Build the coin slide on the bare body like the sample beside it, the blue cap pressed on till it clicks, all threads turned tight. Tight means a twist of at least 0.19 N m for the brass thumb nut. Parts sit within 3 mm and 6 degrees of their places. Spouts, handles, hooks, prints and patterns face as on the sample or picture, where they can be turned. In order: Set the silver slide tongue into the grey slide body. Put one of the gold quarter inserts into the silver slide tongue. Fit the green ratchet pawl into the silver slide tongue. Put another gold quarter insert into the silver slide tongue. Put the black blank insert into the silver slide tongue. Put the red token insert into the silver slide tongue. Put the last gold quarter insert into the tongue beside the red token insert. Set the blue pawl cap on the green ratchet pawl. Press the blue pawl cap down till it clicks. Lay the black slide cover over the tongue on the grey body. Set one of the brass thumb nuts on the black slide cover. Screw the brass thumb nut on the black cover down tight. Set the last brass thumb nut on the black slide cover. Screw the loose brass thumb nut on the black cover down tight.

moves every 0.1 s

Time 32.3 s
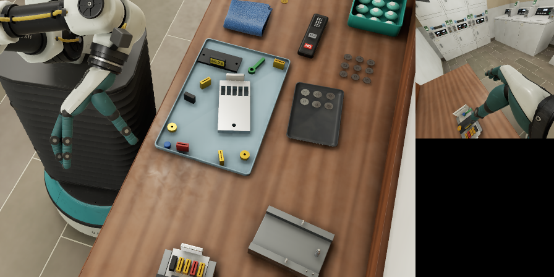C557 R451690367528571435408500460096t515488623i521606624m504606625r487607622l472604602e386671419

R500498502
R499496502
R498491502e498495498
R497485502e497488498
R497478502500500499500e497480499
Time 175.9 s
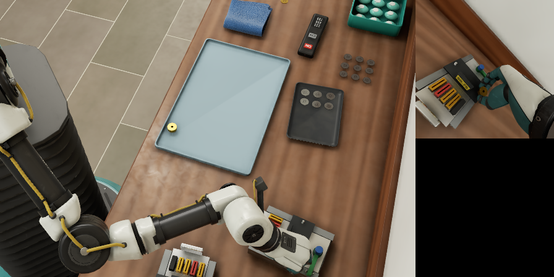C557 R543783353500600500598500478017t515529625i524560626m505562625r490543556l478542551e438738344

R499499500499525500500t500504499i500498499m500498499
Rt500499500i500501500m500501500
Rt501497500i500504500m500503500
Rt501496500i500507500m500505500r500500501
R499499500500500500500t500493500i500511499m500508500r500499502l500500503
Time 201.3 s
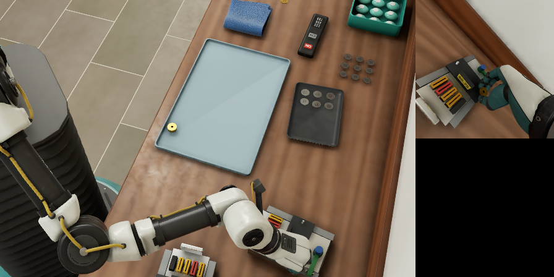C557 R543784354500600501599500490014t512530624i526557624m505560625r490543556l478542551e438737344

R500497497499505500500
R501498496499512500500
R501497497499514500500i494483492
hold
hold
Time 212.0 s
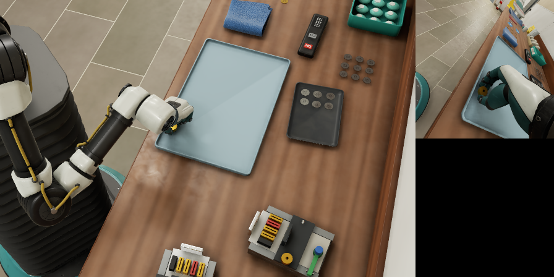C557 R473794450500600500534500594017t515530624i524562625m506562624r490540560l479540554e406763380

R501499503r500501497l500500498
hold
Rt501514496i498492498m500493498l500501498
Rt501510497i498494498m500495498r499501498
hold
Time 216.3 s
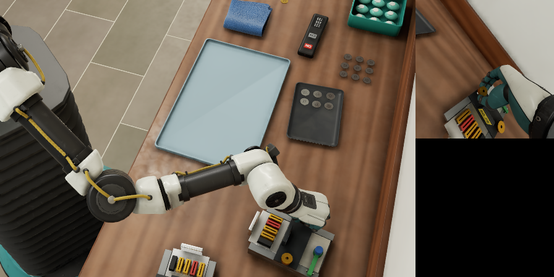C557 R555781377501600500600499506017t515530624i523562625m506562625r490543556l478542550e449732368

R498503501
R498504501
R499504501
R499503501
hold
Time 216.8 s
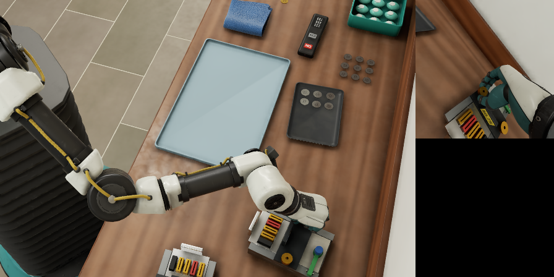C557 R555784377501600500600499506017t515529624i523561625m506562625r490543556l478542550e449733369

R498498501
hold
hold
Rt501516495m500493497
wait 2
R499498500500517501500t500511497i499494498m500496498
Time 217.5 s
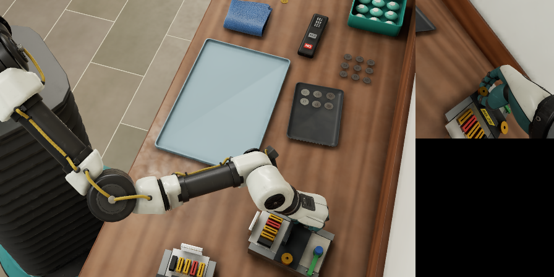C557 R555783377501600500600499504017t515529624i523562625m506562625r490543556l478542550e449733369

R500498500500534501500
R500498500500543500500
R499498500499543500500t502513497m500494498
R499498499499543500500t503515496i499493498
R499498499499543500500t503517495i499492497m500493497
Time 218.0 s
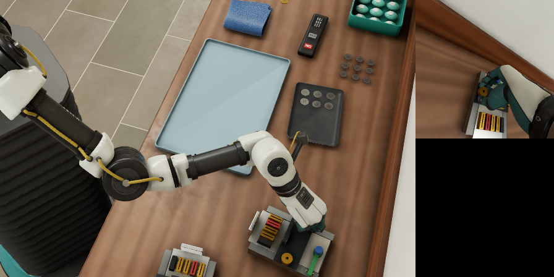C557 R555784377500600501576501435017t514529624i524561625m506562625r490543556l478542550e453740384

R498498499499543500500
R498498500499540500500t502513496i499494498m500495498
R498497500499525500500t501504499i499498500m500499500
R498497500500510500500t500499500i500501500m500501500
Rt500496500i500503500m500503500
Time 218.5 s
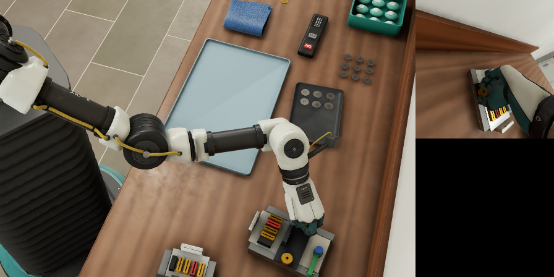C557 R555784377500600500539501408020t513527624i524562625m506563625r490543556l478542550e463735401

Rt501495500i500505500m500505500
Rt502495500i500508500m500507500r500499504l501498502
Rt502498500l500498505
Rr500498507l500499504
R498498501500498500500i499501500r500499504l500499506
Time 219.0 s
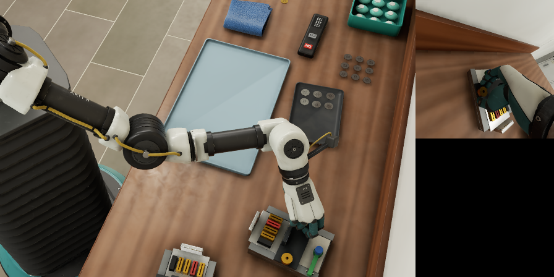C557 R555783377500600500540501408032t515523624i524570625m506570625r490541561l478540555e463735401

R498498500500487500500
R499497499500474500500r500500502l501500504
R499497499500467499500r500500502
R498497500500468499500r500500502
R498498501500479500500r500500502
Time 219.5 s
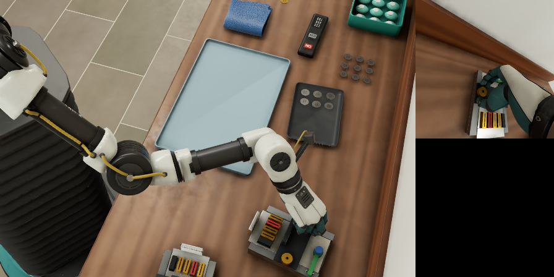C557 R555783376500600500576500435032t515523624i523570625m506570625r490541565l479539559e455740388

hold
hold
R499498501
hold
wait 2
R498498499
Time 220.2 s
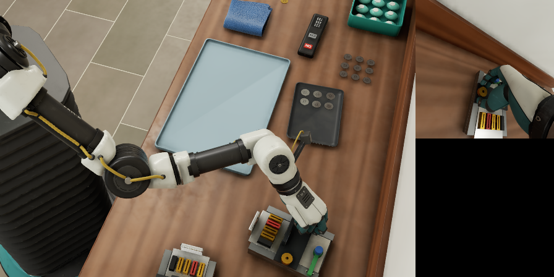C557 R555783376499600500578500437032t515523624i523570625m506570625r490541566l479539560e454740386

hold
hold
hold
R501497498
R504496497500499499500
R508496501
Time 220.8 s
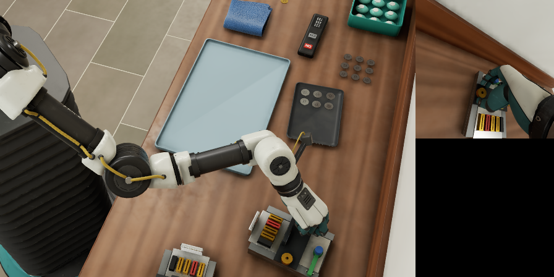C557 R556783375500600500578500437033t515522624i523570625m506570625r490541566l479539560e455740386

R512497504
R514498503t502505500
R514498498t502508500
R510498491t502510499
R505498486t500511499
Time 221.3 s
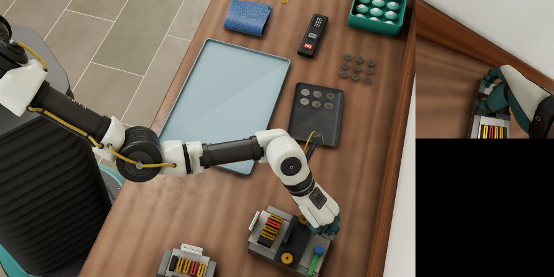C557 R562783376500600500578500438036t518519625i523570625m506570625r490541566l479539560e461735394

R498497483t498510499
R491497484t495507499
R484498489t494503499
R482499496t494498500
R483498505t496496500
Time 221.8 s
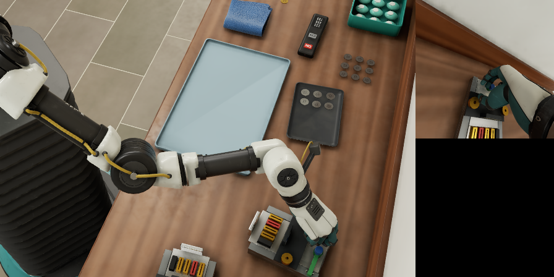C557 R559783369500600500578500438023t515532623i523570625m506570625r490541566l479539560e457737386

R487499511t497493501
R493498515t500493501
R499498516t502492502
R506498515t505492501
R512499512t507495501
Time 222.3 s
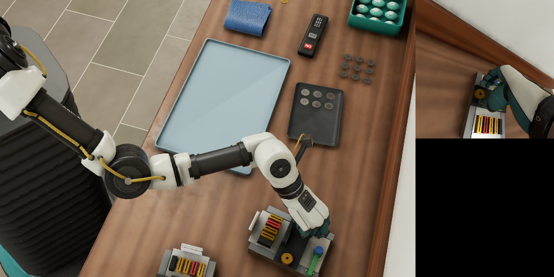C557 R556783375500600500578500438034t509521624i523570625m506570625r490541566l479539560e455739387

R515498505t508499500
R515498498t507504500
R511498490t505507500
R504498486t502508500
R497497485t499508499
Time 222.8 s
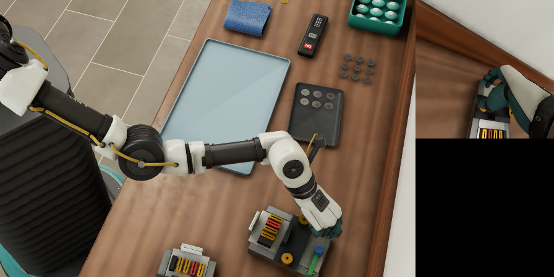C557 R563783374500600500578500438035t521521625i523570625m506570625r490541566l479539560e462735394

R490497486t496506499
R485498489t493503499
R482499495t491499500
R482500503t490494501
R484500510t492491502
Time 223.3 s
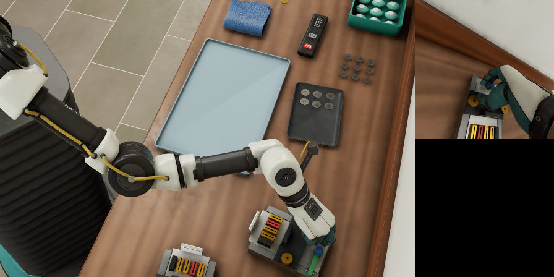C557 R558783369501600500578499438022t516533622i523570625m506570625r490541566l479539560e456737385

R491500516t495488502
R498499518t499488502
R506499516t502492501
R511499511t505496501
R513499504t505500500
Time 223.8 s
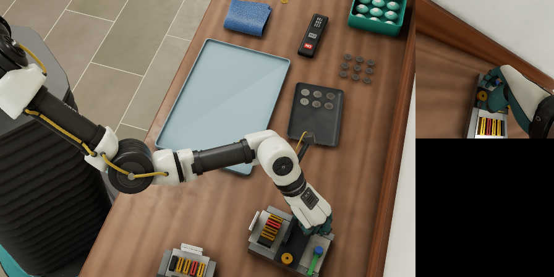C557 R558783376500600500578500438039t509516625i523570625m506570625r490541566l479539560e457739389

R513498497t506504500
R509498490t506507500
R505498486t503511500
R498498484t500513499
R491498484t496512498
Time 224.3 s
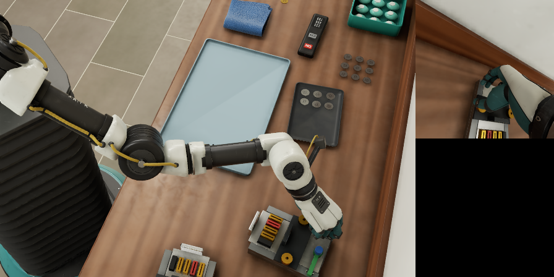C557 R563783373500600501578500438036t523520625i523570625m506570625r490541566l479539560e462734393

R485498487t493509498
R481498493t490503499
R481499502t490497501
R484500510t492493502
R491500516t495491502
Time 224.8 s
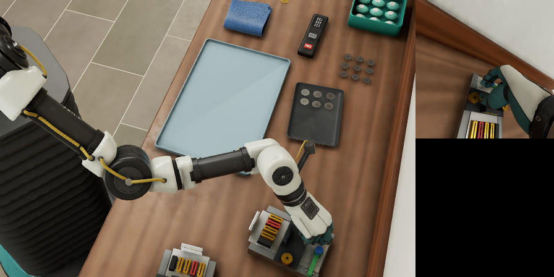C557 R556783370501600500578499438022t512533622i523570625m506570625r490541566l479539560e455738384

R497499517t499489502
R501498512t503491501
R501498506t505494501
Rt507498501
Rt505500500
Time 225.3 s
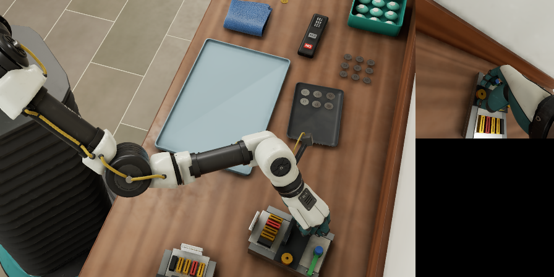C557 R556783375500600500578500438036t512520625i523570625m506570625r490541566l479539560e455740386

Rt504502500
R501498501t503503500
R507498504t502504500
R512498504500501500500
R514498501t502507499
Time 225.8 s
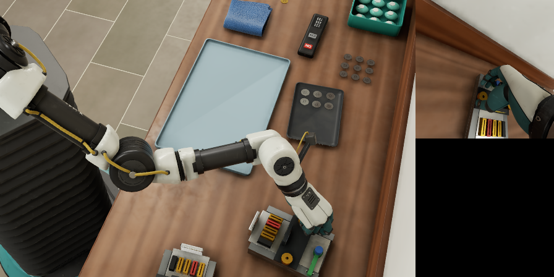C557 R559783376500600500578500438038t515517625i523570625m506570625r490541566l479539560e458738391

R512498493t502509499
R508498487t500510498
R501498484t498510498
R493498484t496507498
R487498487t494504499
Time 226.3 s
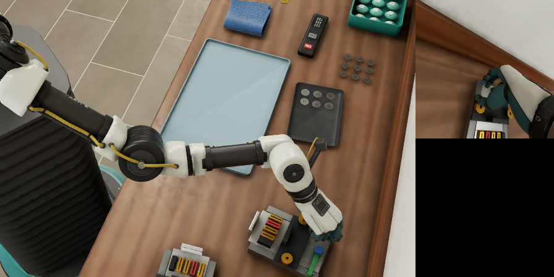C557 R563783371500600500578500437026t520529623i523570625m506570625r490541566l479539560e461735392

R482498493t493499500
R482499501t494496501
R485499508t496494502
R490499513t498492502
R497498516t500493501
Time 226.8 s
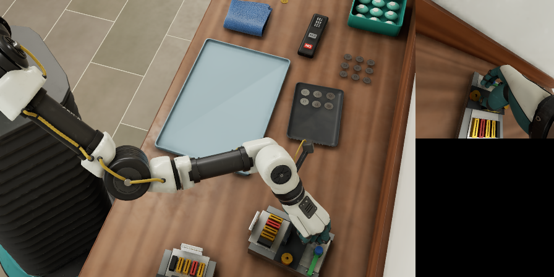C557 R556784371500600500578500437027t511528624i523570625m506570625r490541566l479539560e454739384

R504498516t503493501
R509498513t505495501
R513498507t507498501
R515498500t508503501
R513498493t507506500
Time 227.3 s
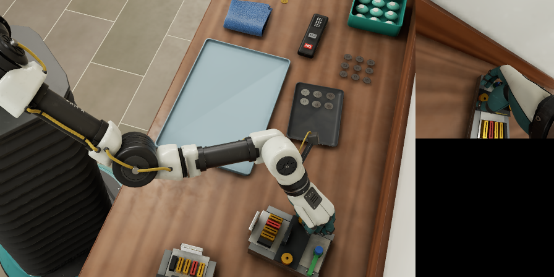C557 R560784376500600500578500437041t514515625i523570625m506570625r490541566l479539560e459737392

R508498487t505509499
R501497484t501511499
R494497483t498511499
R488497485t494509499
R483498490
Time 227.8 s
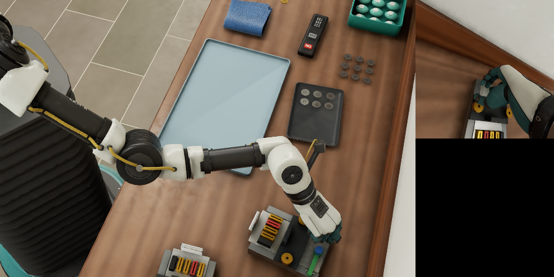C557 R562783371500600500578500437025t524530624i523570625m506570625r490541566l479539560e460735390

R483499496t490498500
Rt491493501
Rt493491501
Rt498493501
Rt502496501
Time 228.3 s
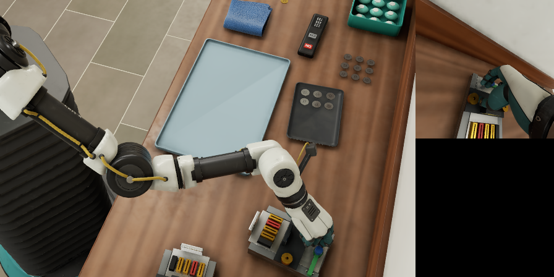C557 R557784369500600500578500437030t512526624i523570625m506570625r490541566l479539560e456738385

hold
Rt503498500
R498497502t503499500
Rt504499500
hold
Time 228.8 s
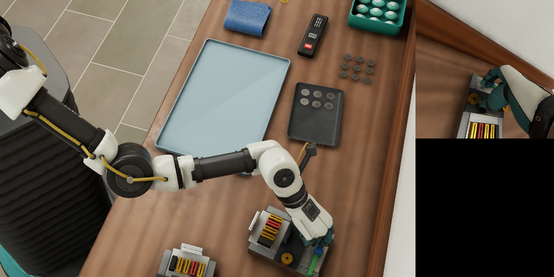C557 R557784369500600500578500437030t513525624i523570625m506570625r490541566l479539560e456738385

Rt504498501
hold
Rt505497501
R500498502
R500498503t505497500
R500498505
R499498507
R497498508t506497500
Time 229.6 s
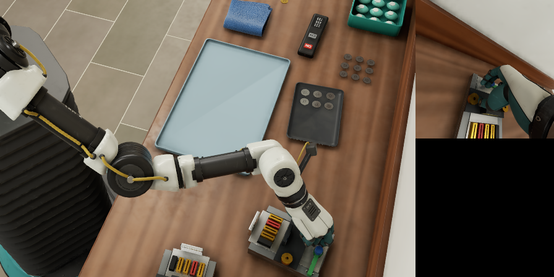C557 R557784369500600500578500437030t513525624i523570625m506570625r490541566l479539560e456738386

R496498509t507496501
R495498509
R496498509t508497501
R499499509
R501499509t509500500
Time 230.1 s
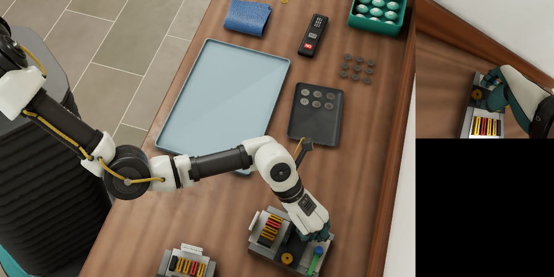C557 R556784373500600500578500437036t514519625i523570625m506570625r490541566l479539560e455739385

R501498508t508503500
R501497507500500500500t506505500
R502497506t503506499
R503498504t500506499
R503499503t498505499
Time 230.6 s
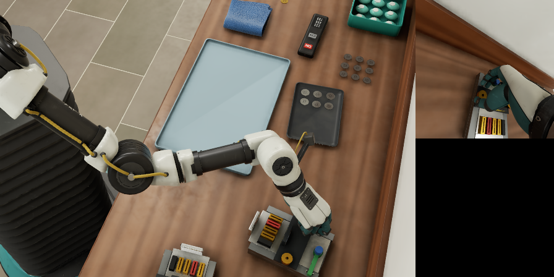C557 R557784376500600500578500438034t521522625i523570625m506570625r490541566l479539560e456739388

R503498503t497504499
R504498503t496505499
R505498502
R505498500t497505500
R504498498t497504500
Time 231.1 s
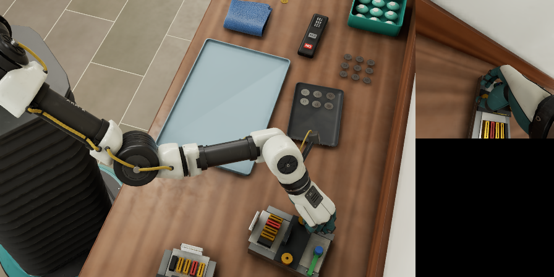C557 R560784377500600500578500437031t518525624i523570625m506570625r490541566l479539560e459738392

R503498497t496503500
R503497497
R502497496t496503499
R501498495
R500498493
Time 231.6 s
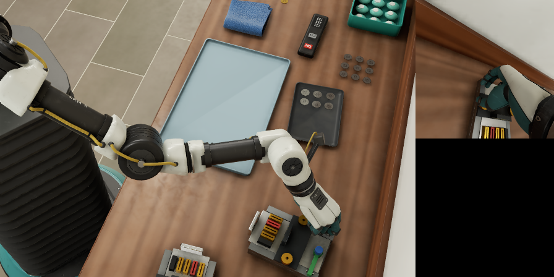C557 R562784376500600500578500437031t516525624i523570625m506570625r490541566l479539560e461735395

R499498493t496502499
R498497492
R497498492t494501499
R495498492t493499500
R493498494
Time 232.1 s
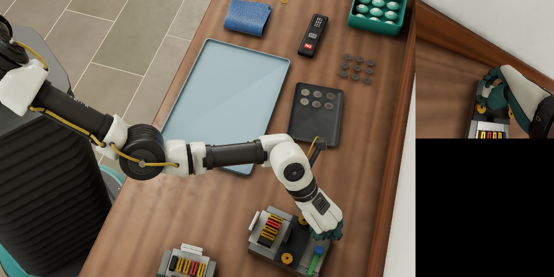C557 R563784373500600500578500437027t517529623i523570625m506570625r490541566l479539560e462734393

R492498494t493495501
R492499495t493493501
R492499496t494491501
R491500499t495490501
R490500500t496489501
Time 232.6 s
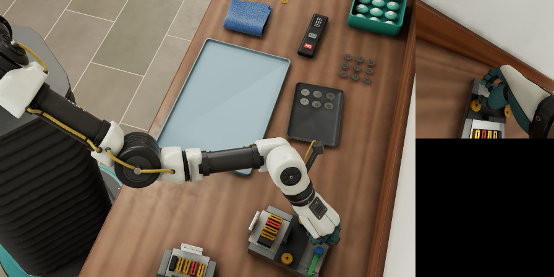C557 R561783370500600500578500437025t513530623i523570625m506570625r490541566l479539560e460736390

R490500501t496487501
R489500501t497485502
R490500504t497483502
R490500506t498481502
R498497500500500500500t497478503
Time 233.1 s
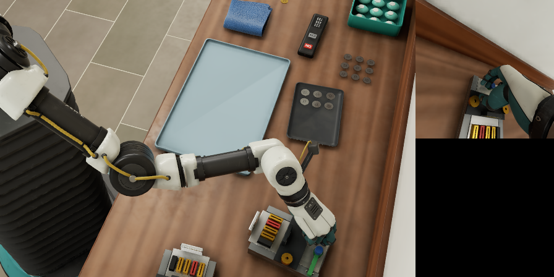C557 R558783370500600500578500437025t511531623i523570625m506570625r490541566l479539560e457737386

Rt500479502
Rt503485501
Rt505493500
Rt506499501
Rt507503501
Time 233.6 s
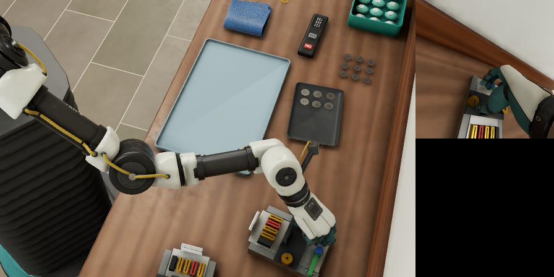C557 R559783369500600500578500437045t510510625i523570625m506570625r490541566l479539560e457737387

Rt507506501
Rt508509500
Rt508510500
Rt508512499
R500498501t509513499
